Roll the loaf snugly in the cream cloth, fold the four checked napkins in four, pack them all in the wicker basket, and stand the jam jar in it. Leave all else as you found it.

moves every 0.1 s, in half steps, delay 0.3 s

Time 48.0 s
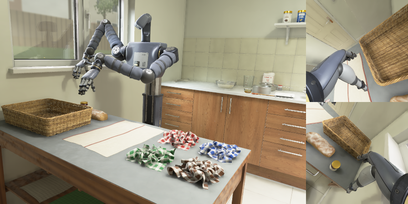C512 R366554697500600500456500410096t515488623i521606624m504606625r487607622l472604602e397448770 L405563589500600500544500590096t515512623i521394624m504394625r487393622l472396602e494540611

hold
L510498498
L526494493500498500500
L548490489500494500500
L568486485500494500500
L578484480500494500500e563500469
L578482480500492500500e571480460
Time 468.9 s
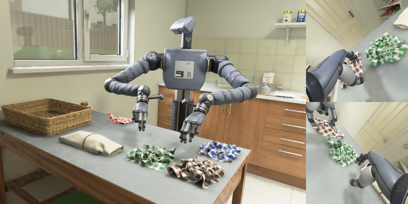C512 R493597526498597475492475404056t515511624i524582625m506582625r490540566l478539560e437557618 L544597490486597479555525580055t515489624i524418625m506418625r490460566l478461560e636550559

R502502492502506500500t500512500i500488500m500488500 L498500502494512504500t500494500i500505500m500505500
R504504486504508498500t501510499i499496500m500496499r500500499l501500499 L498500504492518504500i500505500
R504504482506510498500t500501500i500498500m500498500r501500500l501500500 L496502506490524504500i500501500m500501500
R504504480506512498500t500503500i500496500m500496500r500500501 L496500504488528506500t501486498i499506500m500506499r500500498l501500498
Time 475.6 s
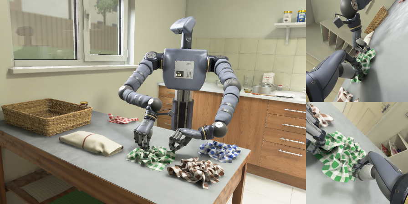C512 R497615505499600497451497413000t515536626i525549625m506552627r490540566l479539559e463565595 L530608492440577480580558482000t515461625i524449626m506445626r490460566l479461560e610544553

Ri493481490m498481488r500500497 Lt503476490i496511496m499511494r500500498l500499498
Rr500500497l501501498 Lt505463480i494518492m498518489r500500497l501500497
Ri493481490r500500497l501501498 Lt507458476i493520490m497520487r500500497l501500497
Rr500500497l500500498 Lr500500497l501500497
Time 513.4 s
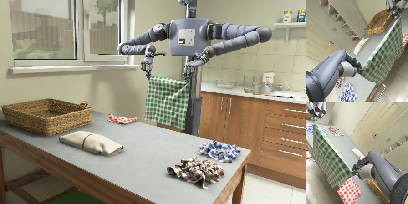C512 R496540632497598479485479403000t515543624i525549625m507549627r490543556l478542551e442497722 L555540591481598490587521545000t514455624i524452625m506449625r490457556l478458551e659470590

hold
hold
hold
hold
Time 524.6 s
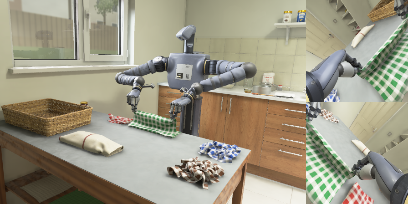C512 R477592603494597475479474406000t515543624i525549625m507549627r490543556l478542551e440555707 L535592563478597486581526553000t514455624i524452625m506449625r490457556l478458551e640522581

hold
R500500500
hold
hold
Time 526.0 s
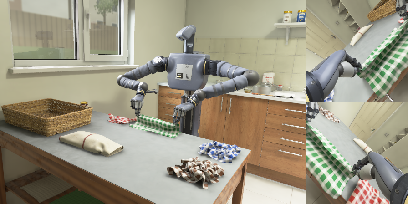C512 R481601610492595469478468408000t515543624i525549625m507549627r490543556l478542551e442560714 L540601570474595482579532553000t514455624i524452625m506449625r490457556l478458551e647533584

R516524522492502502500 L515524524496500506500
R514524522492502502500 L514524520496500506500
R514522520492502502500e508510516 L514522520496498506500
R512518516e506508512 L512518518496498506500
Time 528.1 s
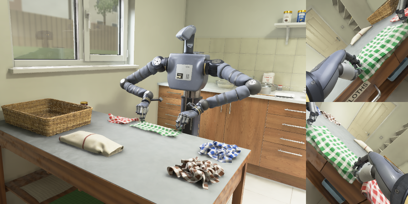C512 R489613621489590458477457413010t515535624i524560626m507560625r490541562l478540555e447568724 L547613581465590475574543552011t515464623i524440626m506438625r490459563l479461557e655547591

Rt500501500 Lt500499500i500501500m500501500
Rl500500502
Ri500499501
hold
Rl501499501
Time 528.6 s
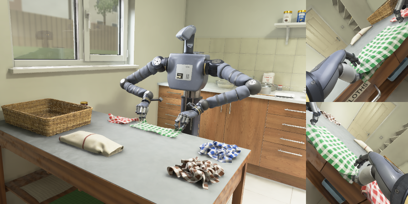C512 R489613621489590458477457413027t515526624i523568625m506568625r490540566l478540559e447568724 L547613581465590475574543552027t515474625i524433625m506432625r490459566l478461559e655547591

R500500504t500496500i500504500m500504500 L502500502498500502500t500504500i500496500m500496500
R502498512 L510500508
R506496522 L520500514498500504500
R509494534 L528500521496500506500
R513492538t500497500i500503500m500503500 L535502527494502508500t500505500i500495500m500495500
R515484526502502500500 L533504525492502512500t500508500i500492500m500492500
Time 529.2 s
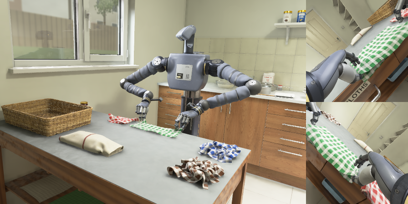C512 R489613622489590458477457413032t515523624i523570626m506571625r490540566l479539560e447568725 L548613581464590474573544552032t515477625i524430625m506429625r490459566l478461559e656548591

R518474506506502500500 L528506519490502514500
R520462482508500498500 L522508514488502516500e518510520
R521456468510500498500 L518508510488502518500
R521452464512500498500 L516510510488502518500
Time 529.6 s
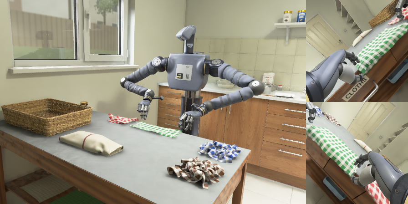C512 R492611629489590458477457413038t515520624i523574626m506574625r490540566l479539560e447566729 L554613586458586471571551549043t515482625i524424626m506424625r490459566l478461559e663549597

R525454461514500496500e500510422 L514510510486500518500
R527462451512500496500 L510508510486500518500
R529472439512500498500 L506508506488502516500
R530482429512502498500 L502510502490502514500
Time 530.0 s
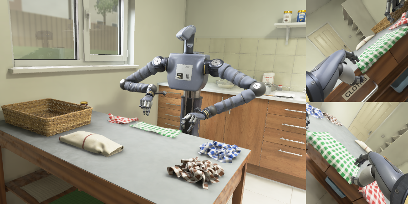C512 R496602623490593465476464410039t515519624i523574626m506574625r490540566l479539560e448569719 L558615589447577465564564543050t515486625i524421626m506421625r490459566l478461559e667552601

R534490421510502498500 L498512500492500512500
R536494417510502498500 L496512500492500512500
R534492417510502496500e540500405 L496510500492500514500
R534492417510502496500e542490407 L498510500492500512500
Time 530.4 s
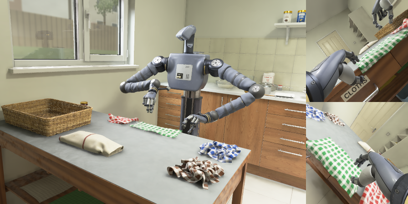C512 R503596611493596474475473407040t515519624i523574626m506574625r490540566l479539560e451573698 L559616590438567459556575537050t515486625i524421626m506421625r490459566l478461559e667556603

R534494419510502498500 L498510500492500512500
R534500423510504498500 L496510498492500512500
R532508427510504498500 L494510498492500510500
R533516433508504496500 L494508498492500510500
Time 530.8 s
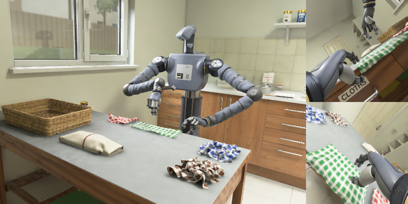C512 R510594594495598482473481406040t515519624i523574626m506574625r490540566l479539560e460573677 L559618590432558455548581532050t515486625i524421626m506421625r490459566l478461559e664561603

R533520437506504496500 L494506496492500510500
R533522439506504498500 L494506496494500510500
R533522437506502498500 L494506496494500510500
R533522437506502498500e551482455 L494506494494500508500
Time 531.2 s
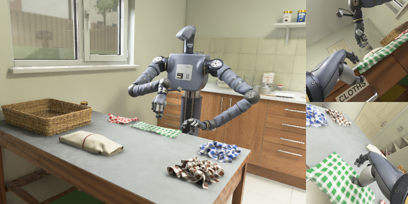C512 R517596580496599489470489405040t515519624i523574626m506574625r490540566l479539560e472572662 L557619589428550452542586528050t515486625i524421626m506421625r490459566l478461559e660565603

R531520441506504498500 L494506494494500508500
R523516453504504498500 L494504496494498508500
R515512470502502498500e524482477 L496502500
R508504486e506484488 L498502500498500502500
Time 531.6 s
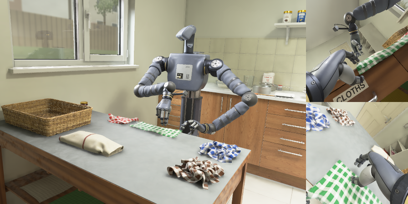C512 R525601565498600496468495405040t515519624i523574626m506574625r490540566l479539560e483570652 L556621588424542450535591523050t515486625i524421626m506421625r490459566l478461559e657569604

hold
hold
hold
R502502500500502500500t500502500i500498500m500499500 L494500496t500501500i500499500m500499500
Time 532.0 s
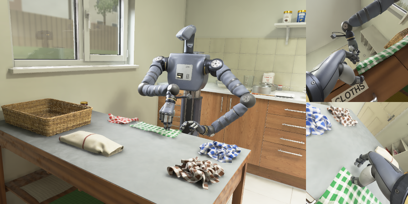C512 R529604557499600498466498406040t515519624i523574626m506574625r490540566l479539560e490566647 L555621587423537448531593520050t515486625i524421626m506421625r490459566l478461559e655571604

R506504498500504500500t500506499i500496499m500497499r500500499l500500499e502492492 L488500492
R510506498500506500500t500503500i500498500m500499500r499500500e506486488 L480500486
R512506496500510500500t500499500i500501500l500501500e512486488 L476502483
R514508496502510500500r500500501l500500501e516488488 L474502481502500498500
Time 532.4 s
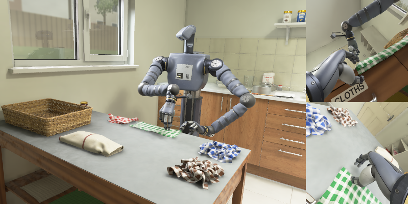C512 R529604557499600498465498406039t515520624i523574626m506574625r490540566l479539560e490566647 L555621587423537449531593520050t515486625i524421625m506420625r490459566l478461559e654571604

R514508496502510500500e516488488 L474502483t500497500i500503500m500503500
R512506496500508500500e512488490 L480500486t501493499
R508506496500506500500e508490492 L486498492t500498500i500502500
R504508498500504500500e504492494 L494494496t500493499i500504499m500504499r500500499l501500499
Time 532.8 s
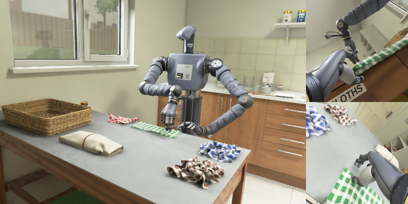C512 R531605557499600498460498408035t515522624i523572625m506573625r490540566l479539559e492563644 L550622584423537449531593521052t515487625i524420625m506420625r490459566l478461559e651572603

R504506500e500492496 L498490500t500502500i500500499m500501500r500501500l501500500
R502506500e496490496 L502488502t500502500i500499500m500499500
R500506500e496490496 L502486504r500500501
R500506500e496488496 L502482502
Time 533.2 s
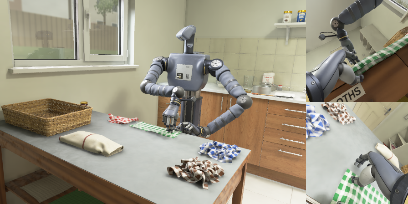C512 R533607556499600499455499411037t515521624i523573625m506573625r490540566l479539560e494561642 L546622582423538449532592521043t515482624i524424625m506423625r490459566l479461559e649573602

R500504500e496488496 L500480500
R500504500e496490496 L500480502
R500506500e496490496 L500480502
R500504500e498490496 L502478502
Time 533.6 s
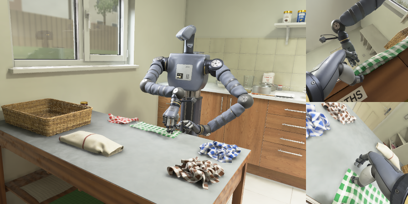C512 R534608556499600499455499411037t515521624i523573625m506573625r490540566l479539560e493559641 L547618582423538449532592521046t515483624i524422625m506423625r490460566l479461559e651571601

R500502500e498488496 L502478502
R500502500 L500484500
L500488500
R500502500 L500494500
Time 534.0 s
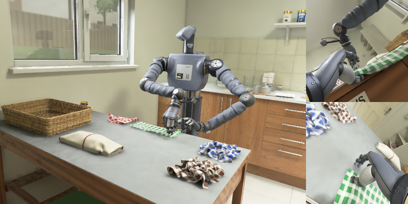C512 R534609556499600499455499411037t515521624i523573625m506573625r490540566l479539560e492556640 L547614582423538449532592521046t515484624i524422625m506422625r490460566l479461559e653569601

hold
hold
R500500502
hold
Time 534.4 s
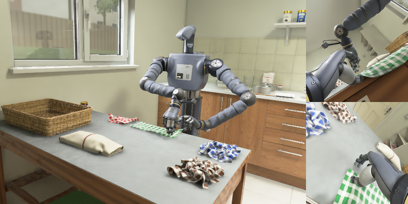C512 R534610555499600499455499411037t515521624i523573625m506573625r490540566l479539560e492556640 L547611582423538449532592521046t515484624i524422625m506422625r490460566l479461559e654567601

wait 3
Lt500495500i500505500m500505500
hold
Lt500495500i500505500m500505500
Lt500496500i500505500m500505500
Lt500496500i500505500m500505500
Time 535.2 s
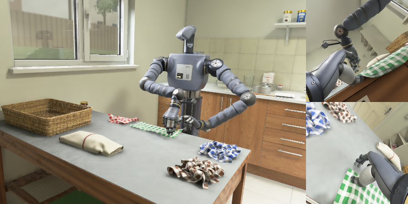C512 R534610556499600499455499411037t515521624i523573625m506573625r490540566l479539560e492556640 L547611582423538449532592521044t515483624i524424625m506423625r490460566l479461559e654567601

Lt500496500i500505500m500505500
Lt500496500i500505500m500505500
Lt500496500i500505500m500505500
Lt500496500i500505500m500505500
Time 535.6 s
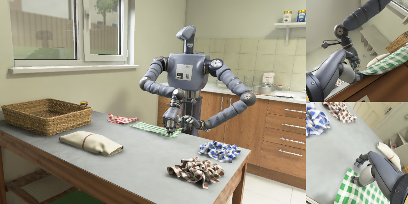C512 R534610556499600499455499411037t515521624i523573625m506573625r490540566l479539560e492556640 L547611582423538449532592521031t515477624i524431625m506431625r490460566l479461559e654567601

Lt500496500i500505500m500505500
Lt500496500i500505500m500505500
Lt500496500i500505500m500505500
Lt500495500i500505500m500505500
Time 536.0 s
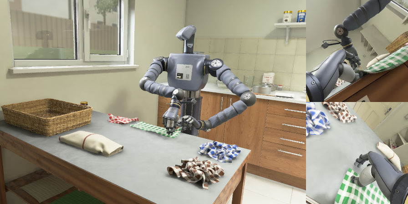C512 R534610556499600499455499411037t515521624i523573625m506573625r490540566l479539560e492556640 L547611582423538449532592521021t515472624i524437625m506437625r490460566l479461559e654567601

Lt500495500i500505500m500505500
Lt500495500i500505500m500505500
Lt500495500i500506500m500505500
Lt500495500i500506500m500505500
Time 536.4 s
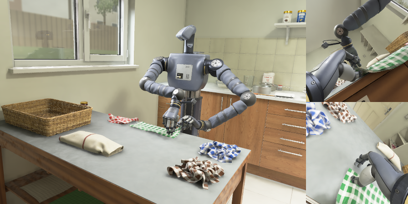C512 R534610556499600499455499411037t515521624i523573625m506573625r490540566l479539560e492556640 L547611582423538449532592521009t515467624i524443626m506443625r490460566l479461559e654567601

Lt499495500i500506499m500505500
Lt500493499m500505499
Lt501487496i497507498m499507497r500500499
Lt503471488i495513495m498514492r500500497l500500498
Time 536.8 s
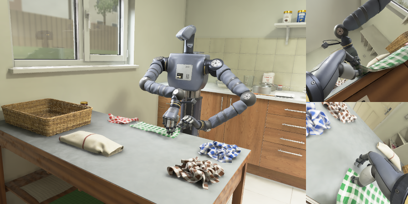C512 R534610556499600499455499411037t515521624i523573625m506573625r490540566l479539560e492556640 L547611582423538449532592521000t515463625i524449626m506448626r490460566l479461559e654567601

Lt505458478i493519490m497520487
Lt506457476i492521489m497521486r500500497l501500497
Lr500500497
Lr500500497l501500498
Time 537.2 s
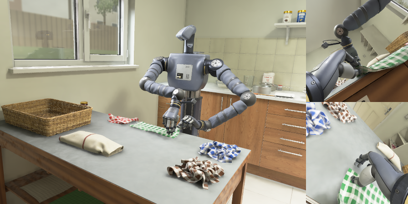C512 R534610556499600499455499411037t515521624i523573625m506573625r490540566l479539560e492556640 L547611582423538449532592521000t515463625i524450626m507450627r490460565l479461559e654567601

Lt505459477i492520490r500500497l500500498
Lr500500497l500500498
R500500500 Ll500500498
R500504500 Lr500499497l500499498
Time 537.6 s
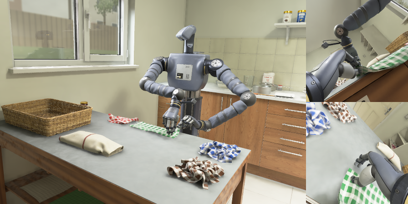C512 R534610556499600499455499411037t515521624i523573625m506573625r490540566l479539560e492556640 L547611582423538449532592521000t515461625i525450625m507450626r490460562l479461556e654567601

R500510500 Ll500499498
R502514500
R502516502 Lr499499499l500499499
R500516502 Ll500499499
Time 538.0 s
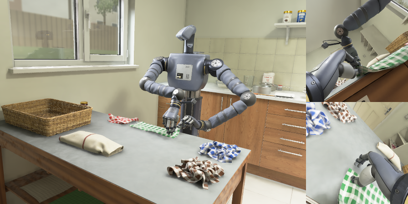C512 R534610556499600499455499411037t515521624i523573625m506573625r490540566l479539560e492556640 L547611582423538449532592521000t515461625i525450626m507450626r490460559l479460553e654567601

R500514500 Lr500499499
R500510500 Lr500498499
R500508500
R500506500
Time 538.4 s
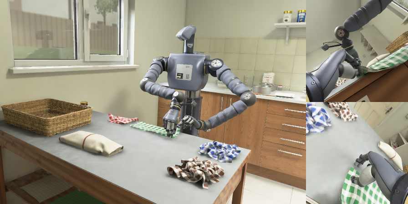C512 R534614556499600499455499411037t515521624i523573625m506573625r490540566l479539560e493557641 L547611582423538449532592521000t515461625i525450626m507450626r490459557l478459551e654568601

R500504500
Rt500500501
hold
Rt501500501
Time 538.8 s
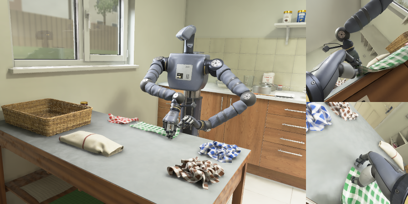C512 R534615556499600499455499411037t515521624i523573625m506573625r490540566l479539560e494558641 L547611582423538449532593521000t515461625i525450626m507450626r490457556l478459551e654567601

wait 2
Rt501500500
Rt501506500i500495500m500495500
hold
Ri500495500m500495500
R498506500t500507499i500495500m500495500
Rt500507499i500495500m500495500
Ri500495500m500495500
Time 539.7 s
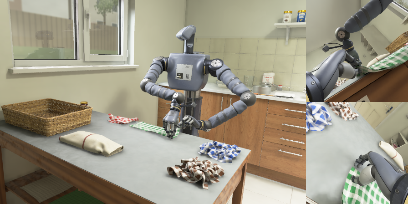C512 R534615556499600499455499411031t515523625i523570625m506569625r490540566l479539560e494558641 L547611583423538449532593521000t515461625i525450626m507450626r490457556l478459551e654568601

Rt501505500i500495500m500495500
Rt501505500i500495500m500495500
Rt501506500i500494500m500495500
Rt500507500i500494500m500495500
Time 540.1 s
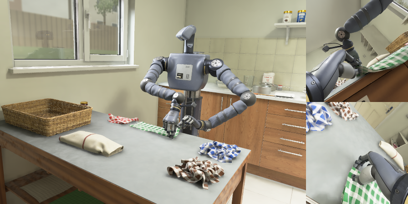C512 R534615556500600499455499410021t514527624i523564626m506563625r490540566l479539560e494558641 L547611583423538449532593521000t515461625i525450626m507450626r490457556l478459551e654568601

Rt500502500i500494500m500495500
Ri500494500m500494500
Ri500494500m500494500
Ri500493498m500493499
